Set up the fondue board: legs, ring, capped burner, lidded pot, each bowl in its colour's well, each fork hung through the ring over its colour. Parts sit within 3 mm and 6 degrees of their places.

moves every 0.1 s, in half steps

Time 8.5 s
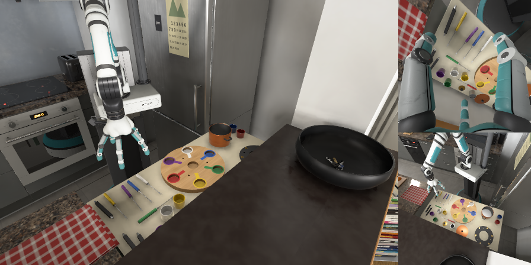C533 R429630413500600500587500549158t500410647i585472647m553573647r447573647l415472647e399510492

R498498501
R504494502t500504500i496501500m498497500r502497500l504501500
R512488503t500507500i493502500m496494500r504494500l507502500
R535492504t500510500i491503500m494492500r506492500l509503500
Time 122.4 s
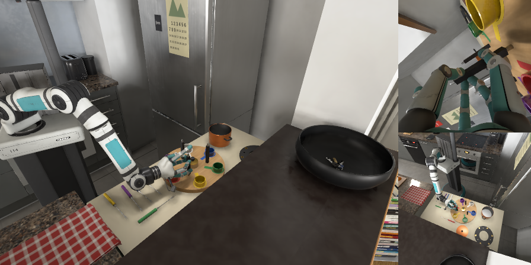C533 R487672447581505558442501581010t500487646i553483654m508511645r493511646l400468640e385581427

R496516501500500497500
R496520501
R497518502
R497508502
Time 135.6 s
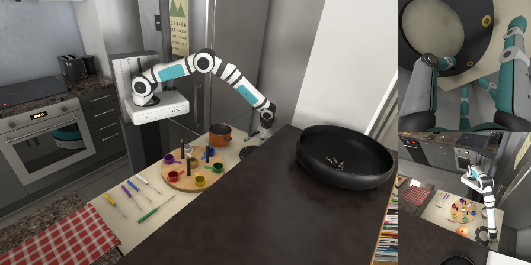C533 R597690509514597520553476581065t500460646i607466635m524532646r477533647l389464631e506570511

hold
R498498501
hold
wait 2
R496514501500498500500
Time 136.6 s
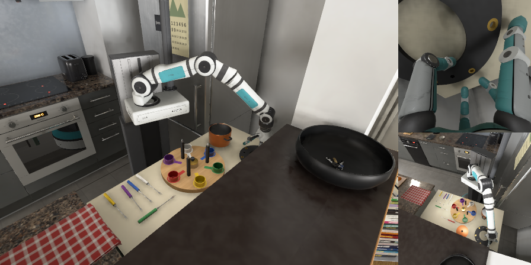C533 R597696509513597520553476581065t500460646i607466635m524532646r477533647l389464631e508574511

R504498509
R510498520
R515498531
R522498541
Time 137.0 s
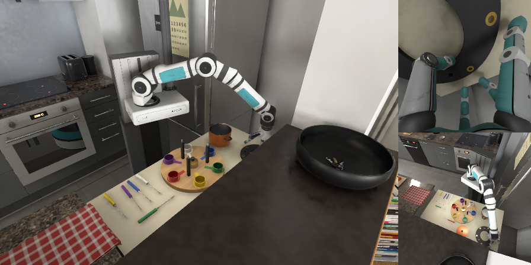C533 R600696514513597520553476582066t500457647i607466635m524532646r477533647l389464631e509576513

R528500549t500503500
R531498552
R529498553t500504500
R530498555t500504499
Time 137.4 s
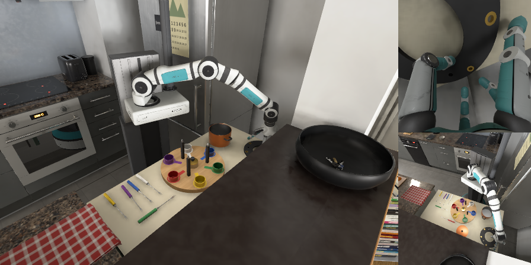C533 R607696524513597520553476582066t500458647i607466635m524532646r477533647l389464631e511582519

R532500553
R531500552t500505499
R528498549
R524498542
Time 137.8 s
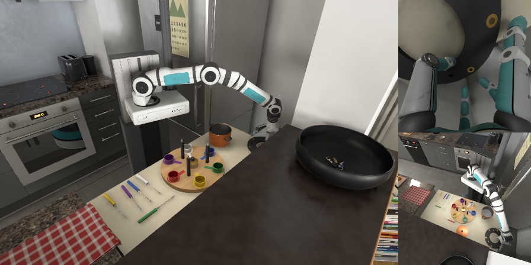C533 R614696535512597520553476582064t500460647i607466635m524532646r477533647l389464631e514590524

R519498536
R512498523
R506498515
R503498510
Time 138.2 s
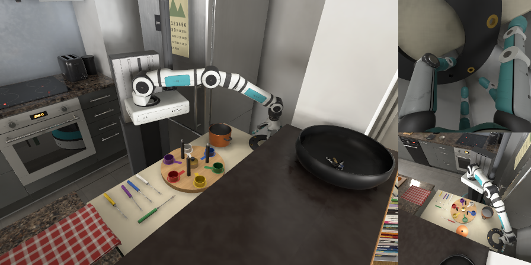C533 R617697540513597520553476582064t500460647i607466635m524532646r477533647l389464631e514596527

R502498509
R496498501t500502499
R491498494
R492496493
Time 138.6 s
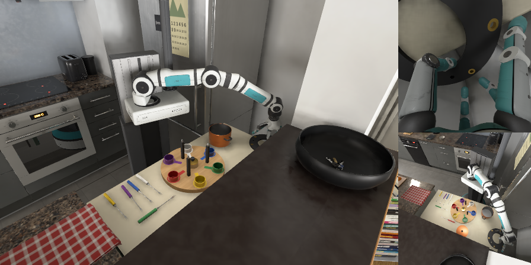C533 R617697540513597520553476582063t500462646i607466635m524532646r477533647l389464631e514595527

Rt500499500
Rt500498501
Rt500498501
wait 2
R496510501
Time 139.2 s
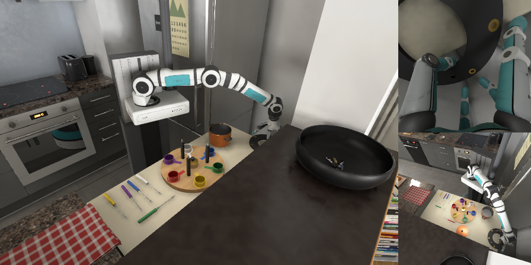C533 R617697539513597520553476582064t500460647i607466635m524532646r477533647l389464631e514595527

R494522502
R496520505
R500508507
hold
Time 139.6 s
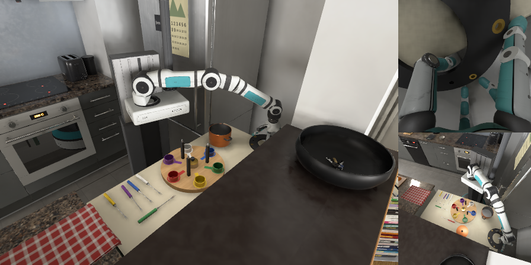C533 R617701540513597520553476582064t500460647i607465635m524532646r477533647l389464631e515599527

R498498501
R497498500i505498495
Ri506498495
Rt500502500i507498494m499499500r501498500l498499498
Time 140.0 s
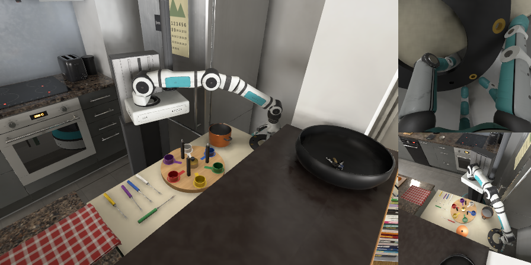C533 R617701540513597520553476581064t500460647i609465633m524532646r477533647l389464631e515599527

Rt500505500i505498495m497496500r503496500
R497498502t500505500r503496500
Rt500505500m497496500r503496500
Rt500505500m497496500r503496500
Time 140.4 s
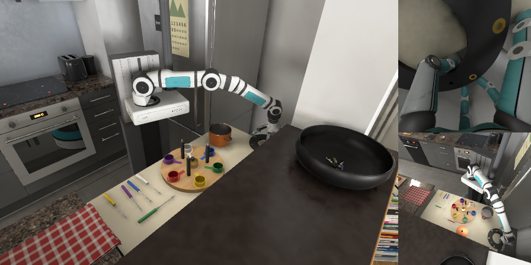C533 R617701540513597520553476582054t500465647i613463629m521528646r480528647l389464631e515599527

R497498500t500500499r503496500
Rm497496500r503496500
Rt500503499m499499500r500499500
Rt500513496i497501503m495493497r504493497l500500499
Rt500522492i495502505m491487493r509487493l503501502
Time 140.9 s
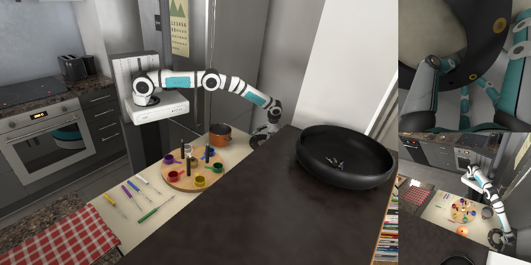C533 R617701540513597520553476582050t500466646i612463629m519527647r482526647l389464631e515600527

Rt500526487i494502505m487482489r512482489l506502505
Rt500524488i494502505m488481490l505502504
Rt500524488i494502505r510481490l505501504
R496492501498500501500i494502505m491481491r509482491
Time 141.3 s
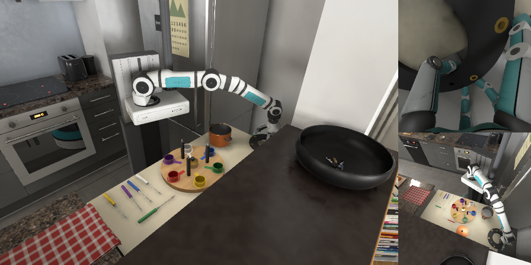C533 R617701540513597521553476581045t500469646i609465633m516526645r484525645l395467637e515600527

R496486501497500502500i494502505m492481491l504500503
R498480501494500502500i494502505l504500503
R498470501492500503500i494502505
R496462501491500504500i494502504m493482492r508482492
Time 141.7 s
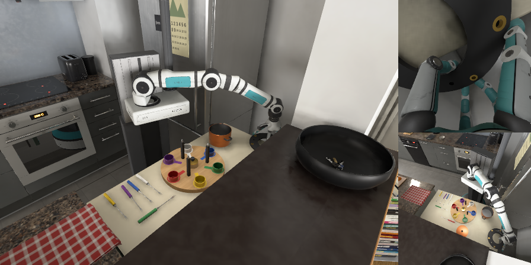C533 R617698540511598518553479582045t500468647i604467637m516525645r484524645l397468638e515599528

R496462501491500504500
R494470499494500505500
Ri493501504m495482493r506482493
R494494499497500502500
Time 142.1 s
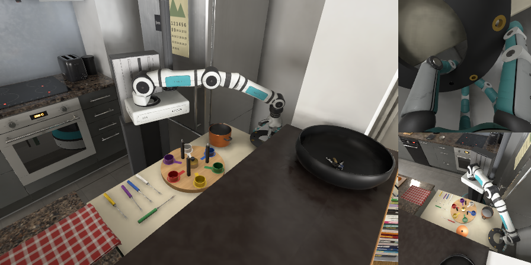C533 R617693540509598515553482583044t500467647i602468638m516525645r484524645l397468638e515598529

hold
Ri493501504m495482492
hold
R496492501496500501500
Rt500526486i493501504m496481492r505482492
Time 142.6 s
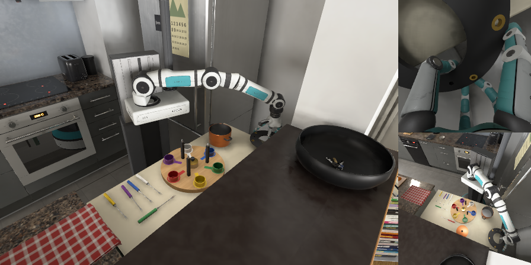C533 R617694540509599514554483583044t500467647i601469639m516524645r484524645l397468638e515598529

R494494502
hold
R494492502t500527486i493501504m496482492r503482493
R493484500
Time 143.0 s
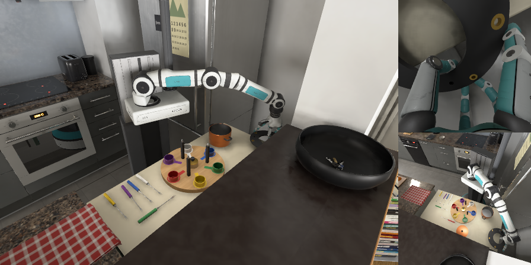C533 R617694540509599514554483583044t500466647i600469640m517523645r484523645l397468638e515598529

R492476499
R485462493497502502500m497482493r503482493
R477448489
R460440480498502501500
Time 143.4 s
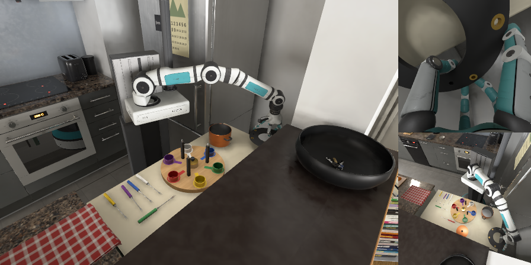C533 R615687539509599514554484582044t500466647i600469640m517523645r484523645l398468639e513588528

R444438472498504501500
R435440466498506501500m498482493r502482494
R430446462498506501500
R426454460498506504500
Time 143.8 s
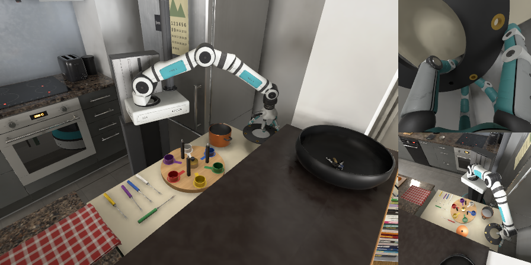C533 R602675532511598514557482580045t500466647i600469640m517523645r484523645l398468639e505565525

R426458460498508504500
R423462460498508501500
R422464458498506501500t500528485m499481493r501482493
R422466458500506503500
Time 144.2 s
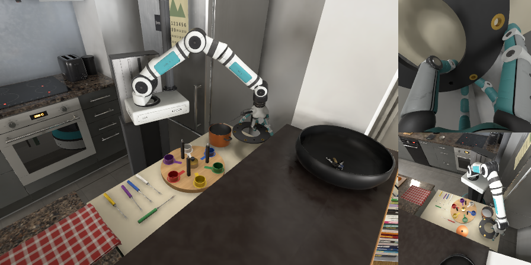C533 R586668522512598514562482576045t500466647i600469640m517523645r484523645l398468639e494548521

R422468458498508504500
R421472457497508502500
R421474457498506501500
R421474457498506501500
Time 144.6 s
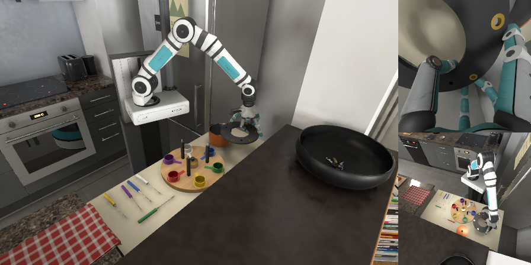C533 R569662513513598514566481573045t500466647i600469640m517523645r484523645l398468639e481537517

R421476457500508503500i493501504m500482493r500482493
R421478457498508504500
R419480458497508502500
R419480458498508501500
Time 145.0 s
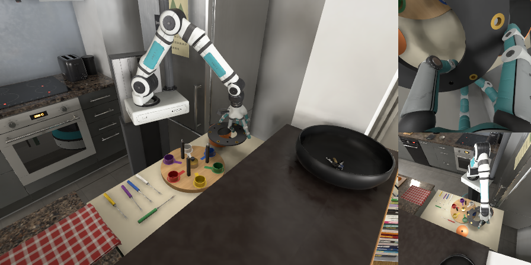C533 R551658503514598514570480568045t500466647i599469640m517523645r483523645l398468639e469529515

R418482456498506501500
R420486455500506503500
R421488457500508503500m501482494r500482494
R418488456497508502500
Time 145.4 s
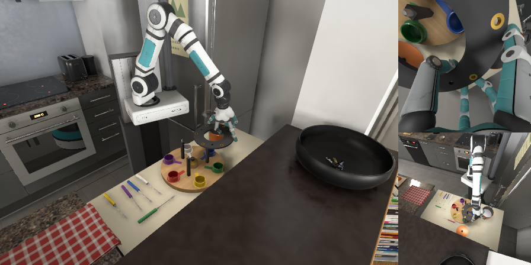C533 R534656493516598514574479564045t500466647i599469640m517523645r483523645l398468639e457523513

R418490456497508502500
R421496457500508503500
R425500459500506503500
R435506466497504502500
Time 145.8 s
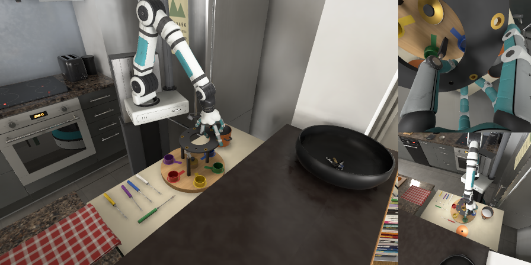C533 R517656483517598514577478559045t500466647i599470640m518523645r483522646l398468639e447521513

R449510475497504502500
R469512485
R484510492498502504500
R493506498
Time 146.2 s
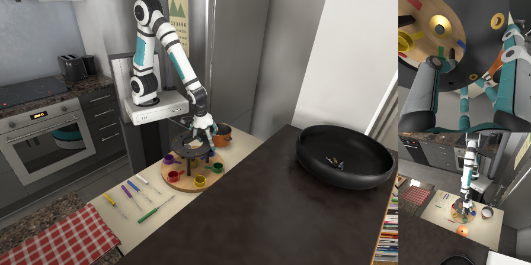C533 R510659479517598513579478558045t500466647i599470640m518523645r483522646l398468639e446520512

Rt500529484m502482494r499482493
hold
R496494501
hold
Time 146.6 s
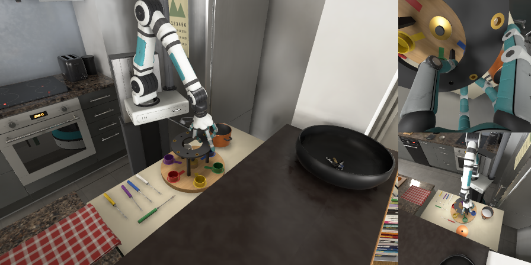C533 R509659479517598513579479558045t500466647i599470640m518523645r482522646l398468639e446521511

hold
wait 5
R501500502
R504502502498502504500
R503502500
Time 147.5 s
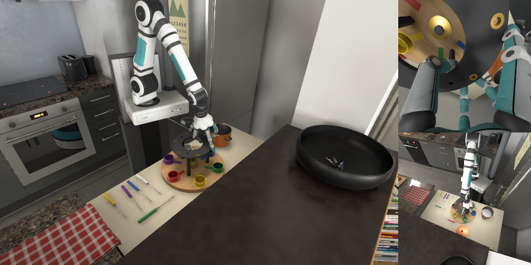C533 R510660480516598513579479557045t500466647i599470640m518523645r482522646l398468639e447521511

R499500498
R496502501
R496504501m503482495r500483494
hold
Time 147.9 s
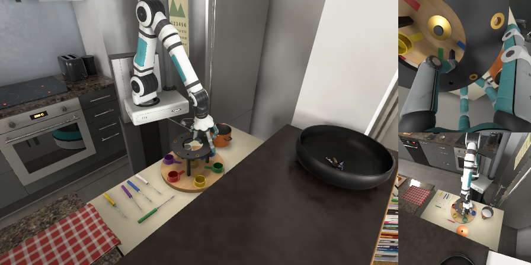C533 R510662479516598513580479557045t500466647i599470640m518523645r482522646l398468639e448521510

R496498498
R496500498
R497502500
R497500502
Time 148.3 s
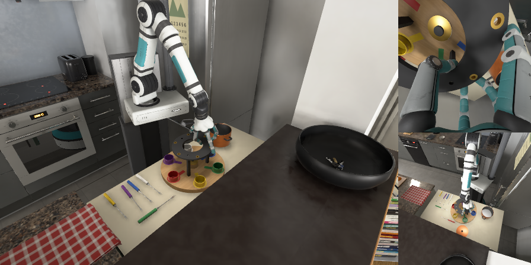C533 R510663479516598513580479557046t500466647i599470640m519523646r482522646l398468639e449522509

R497498502m501482493
R497500502
R498504501
R497512502495500506500
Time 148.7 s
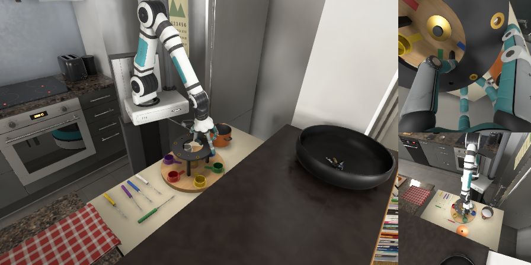C533 R510664480516598513580479557046t500466647i599470640m519523646r482522646l398468639e450522509

R496516501490500510500
R497514502492500509500
R497506502
R496500501
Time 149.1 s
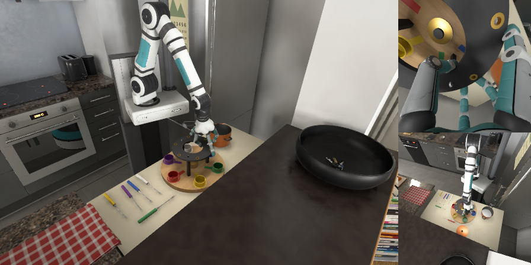C533 R510668480512599509580485558045t500466647i599470640m519523646r482522646l397469639e453523508

Rt500529484m500483493
hold
hold
R497498500
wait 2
R497500502502500499500t500523489i495500503m496489496r504489496l500499500
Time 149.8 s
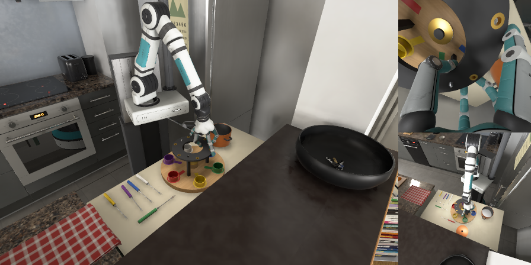C533 R510668480512599509580485558045t500466647i599470640m519523646r482522646l397469638e453523508

Rt500508497i498500501m500495499r500496499l501500500
R497498500t500499500i499500500m501500500r499500500l501500500
Ri499500500m501500500r499500500l501500501
Rt500499500m501500500r499500500l501500501
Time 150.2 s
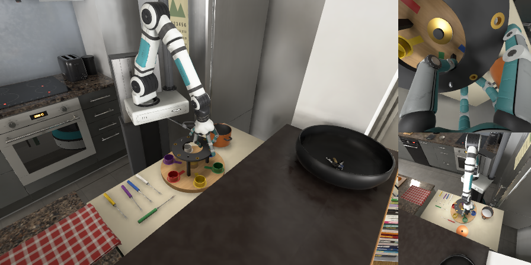C533 R510668480512599509580484558049t500464647i600470639m519524646r482524646l397469638e453523508

Ri499500501m501500500r499500500l501500501
Rt500498500m503502500r498502500
R498496501t500494500i504498498m505507500r494508500l497498497
R497484502t500490499i507496495m506510500r493511500l494496495
R497470500t500493499i510494492l492495492
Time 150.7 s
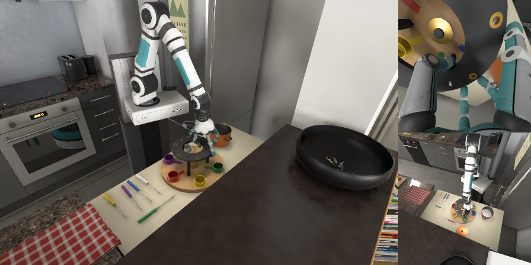C533 R510666480512599509580485558063t500458647i604468637m524530646r477530646l395468636e452523509

R496456491498506497500t500498499i508496493l493496493
R493450480496518495500t500501500i506497495m501503500
R487458462499536496500r500501500
R484470445502552499500l498499499
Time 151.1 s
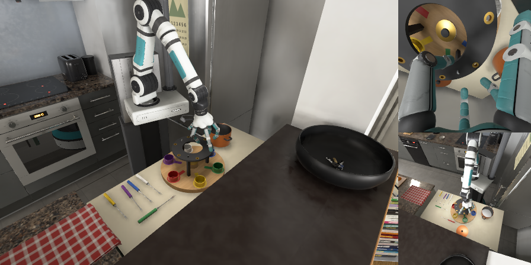C533 R509657475516599506587483545072t500455646i611464630m526535646r474535646l388464630e444520513

R483482433504562499500i502500498
R481490430506566501500
R479496431507568502500i503499497
R477496432506568501500
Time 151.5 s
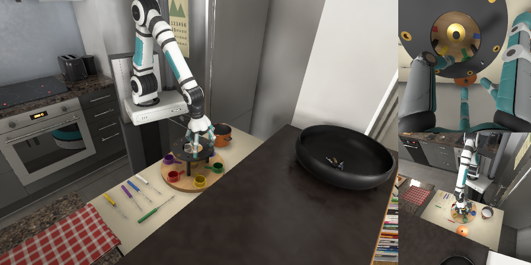C533 R505654459517598502598483497072t500456646i611464631m526536646r474535646l387463629e444520509

R474500435507568500500
R474502437508568501500
R472504439508568501500
R470506440508568501500
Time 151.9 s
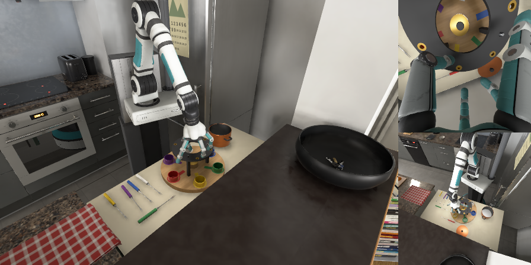C533 R500655445517599499583485447072t500456646i612464630m526536646r474535646l387463629e444522503

R470508440507568502500
R469508441507568502500
R467510442508568501500
R467510445507568500500
